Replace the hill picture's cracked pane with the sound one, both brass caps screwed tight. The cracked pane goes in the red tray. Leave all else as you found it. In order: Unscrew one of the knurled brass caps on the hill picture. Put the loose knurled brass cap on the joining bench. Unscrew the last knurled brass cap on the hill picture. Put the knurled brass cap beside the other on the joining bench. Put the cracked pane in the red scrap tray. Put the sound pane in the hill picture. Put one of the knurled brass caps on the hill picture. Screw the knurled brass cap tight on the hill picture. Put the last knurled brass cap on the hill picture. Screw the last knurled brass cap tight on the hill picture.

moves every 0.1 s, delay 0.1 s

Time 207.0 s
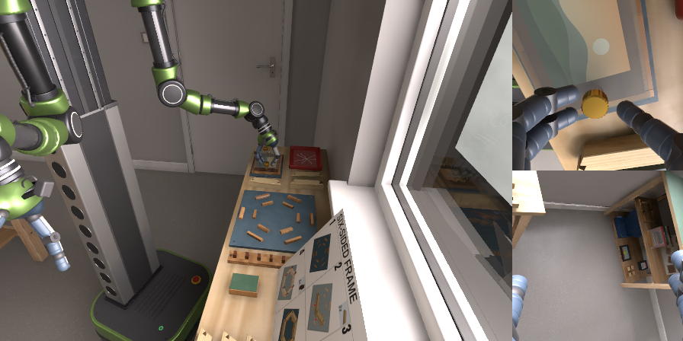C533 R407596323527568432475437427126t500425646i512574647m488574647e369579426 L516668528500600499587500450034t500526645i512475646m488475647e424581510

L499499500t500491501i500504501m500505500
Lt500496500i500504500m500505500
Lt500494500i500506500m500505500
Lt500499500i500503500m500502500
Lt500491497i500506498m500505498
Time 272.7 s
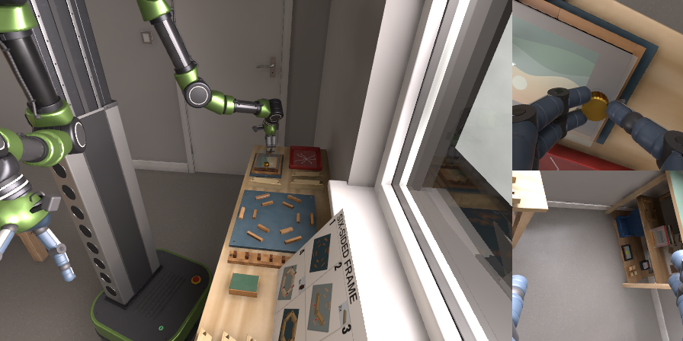C533 R407604323527568432475437427126t500425646i512574647m488574647e369587426 L520669560499600498493502600014t500517644i512486646m488484646e444585517

L500499501501550498500
L500499500501549498500t500484494m500512495
L500499500501548499500
L499499501501541499500t500485494m500510496
L499499501501527499500i500516494
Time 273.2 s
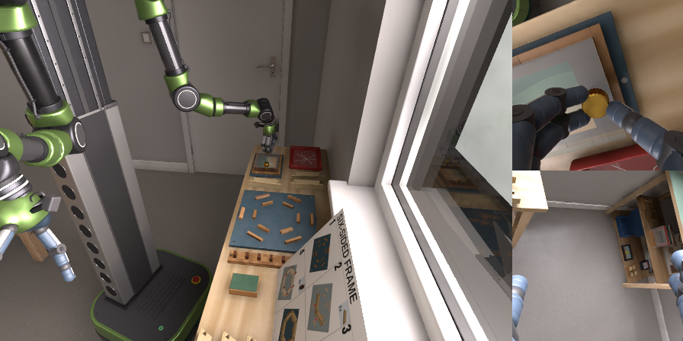C533 R407604323527568432475437427126t500425646i512574647m488574647e369587426 L520669560499600499561502580014t500516644i512483646m488487645e434587515

Lt500486494m500507497
hold
Lt500488495m500505498
hold
Lt500490496i500513495m500504498
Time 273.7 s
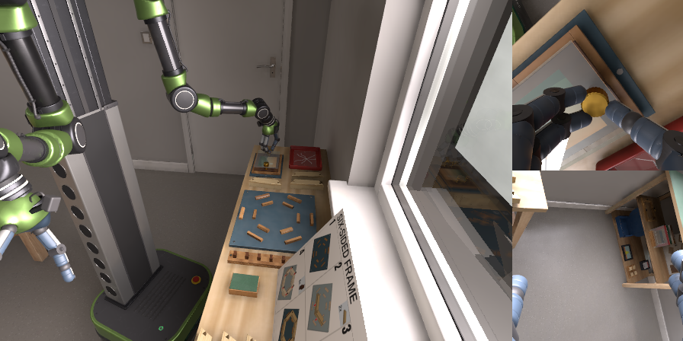C533 R407604323527568432475437427126t500425646i512574647m488574647e369587426 L520669560499600500578500563014t500516644i512482647m488488645e432587514

Lt500496499i500505499m500501500
L498498502t500501500i500499500m500499500
Lt500502500i500498500m500498500
L498498502t500503500i500497500m500498500
L498493502t500504500i500497500m500497500
L498487501t500512501i500490500m500486501
L495477499t500521501i500483499m500474500
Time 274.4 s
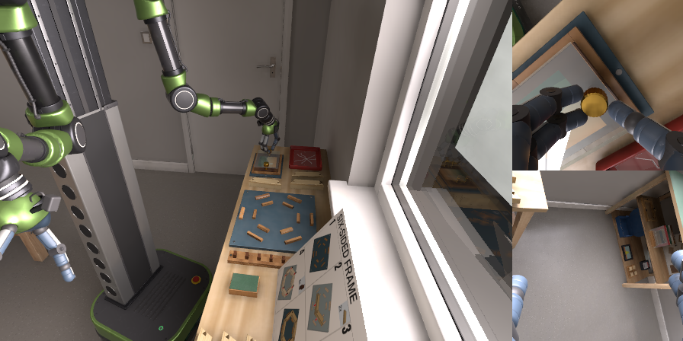C533 R407604323527568432475437427126t500425646i512574647m488574647e369587426 L520667560499600500578500563023t500520644i512478647m488482646e431588514

L492470496t500527501i500476499m500467499
L484461492m500478500
L477455488i500488500m500489500
L472454486m500498500
L472456486
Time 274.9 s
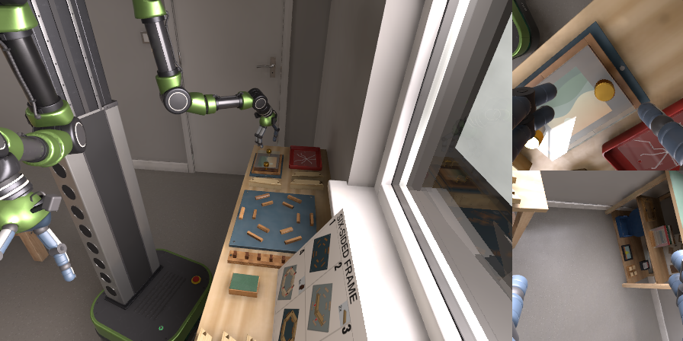C533 R407604323527568432475437427126t500425646i512574647m488574647e369587426 L516656559500600500577500563077t500547645i512454646m488452646e425588511

L476464488
L481472490
L487483494
L493491497
hold
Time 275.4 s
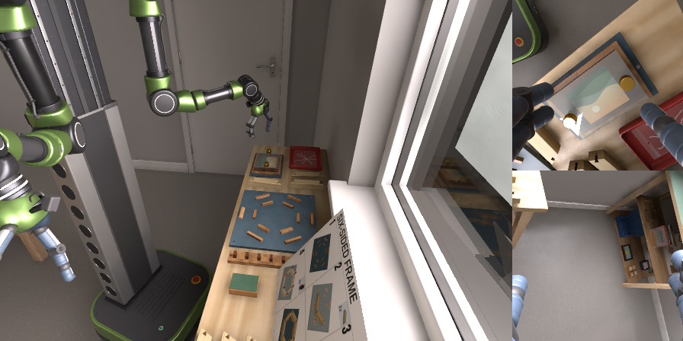C533 R407604323527568432475437427126t500425646i512574647m488574647e369587426 L507641554500600500577500563079t500548645i512452647m488452646e415588507

hold
hold
hold
hold
hold
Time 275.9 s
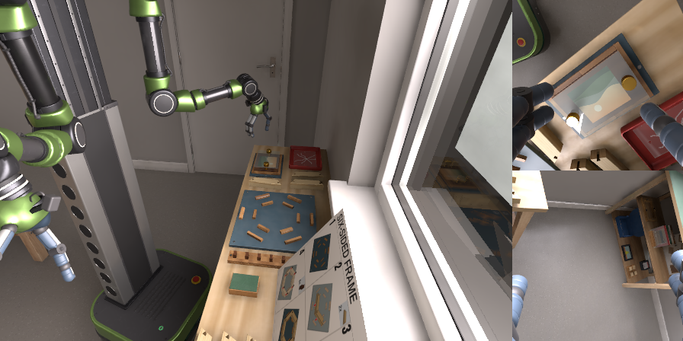C533 R407604323527568432475437427126t500425646i512574647m488574647e369587426 L507641554499600500577500563079t500548645i512452647m488452646e415588507

hold
hold
hold
hold
hold
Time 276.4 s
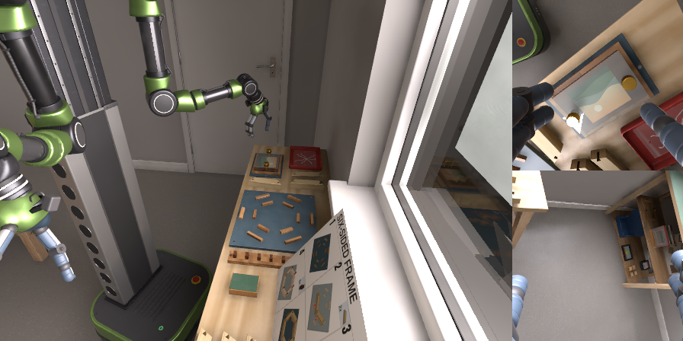C533 R407604323527568432475437427126t500425646i512574647m488574647e369587426 L507641554499600500577500563079t500548645i512452647m488452646e415588507

done
